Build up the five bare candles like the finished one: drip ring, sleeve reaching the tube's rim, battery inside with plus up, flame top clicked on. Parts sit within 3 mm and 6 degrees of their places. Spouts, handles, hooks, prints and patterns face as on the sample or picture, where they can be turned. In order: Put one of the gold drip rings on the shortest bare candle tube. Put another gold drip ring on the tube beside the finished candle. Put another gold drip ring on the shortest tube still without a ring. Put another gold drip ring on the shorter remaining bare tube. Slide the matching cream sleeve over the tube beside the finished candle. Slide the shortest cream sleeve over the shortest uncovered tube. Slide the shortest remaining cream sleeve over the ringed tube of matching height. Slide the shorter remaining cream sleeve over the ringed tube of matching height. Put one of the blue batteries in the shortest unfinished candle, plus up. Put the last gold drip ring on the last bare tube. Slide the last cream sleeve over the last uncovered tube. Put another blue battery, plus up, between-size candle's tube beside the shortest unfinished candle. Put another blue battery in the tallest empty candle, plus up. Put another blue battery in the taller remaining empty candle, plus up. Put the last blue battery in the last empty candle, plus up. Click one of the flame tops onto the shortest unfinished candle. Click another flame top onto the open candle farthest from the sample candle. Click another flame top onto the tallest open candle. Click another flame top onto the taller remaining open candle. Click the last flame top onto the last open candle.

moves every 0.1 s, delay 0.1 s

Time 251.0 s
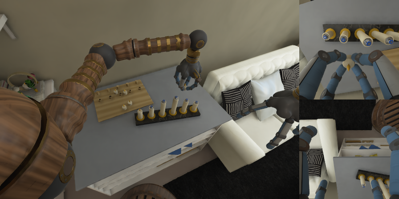C550 R626633327501600501407501538196t500390679i609500679m500609679r391500679e667551230 L551643395499600500443499418026t500521678i522500679m500476678r477500678e446581376 E522550

L546504488e547501494
L537523490e540509493
L526537493
L514541496
L505537498
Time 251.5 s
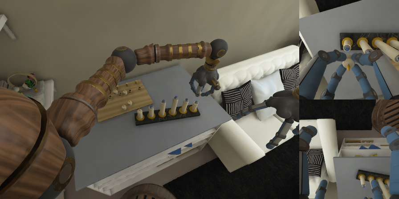C550 R626633327501600501407501538196t500390679i609500679m500609679r391500679e666551231 L573656390499600500443499418026t500521678i522500679m500476678r477500678e469586372 E522550

L500527499
L499517499e503507498
L498508499
hold
hold
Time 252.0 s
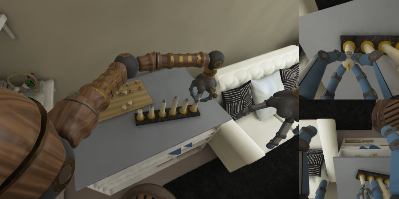C550 R626633327501600501407501538196t500390679i609500679m500609679r391500679e666551230 L573664390500600500443500418026t500521678i522500679m500476678r477500678e470590372 E522550

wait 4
L498499499
Lm499518491r517500491
hold
hold
L498504500
L498508500
L498509499
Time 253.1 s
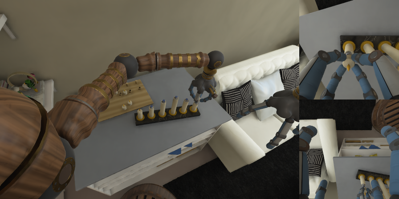C550 R626633327501600501407501538196t500390679i609500679m500609679r391500679e666551231 L573665390500600500443500418026t500521678i522500678m500476678r477500678e470591372 E522550

L498508499
L498510499
L499512499
L499511499
L498510499
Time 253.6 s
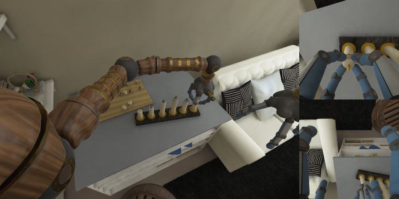C550 R626633327501600501407501538196t500390679i609500679m500609679r391500679e667551231 L573671390500600500443500418026t500521678i522500678m500476678r477501678e470594371 E522550

L498511499
L498512499m500517491r518499490
hold
hold
L498505499
L498499500
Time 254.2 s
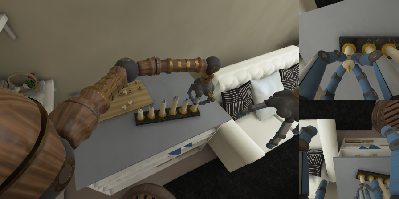C550 R626633327501600501407501538196t500390679i609500679m500609679r391500679e667552232 L573672390501600500443501418025t500521678i522500678m500476677r477501678e470595371 E522550

L498497500
L498496500
Le504495500
hold
hold
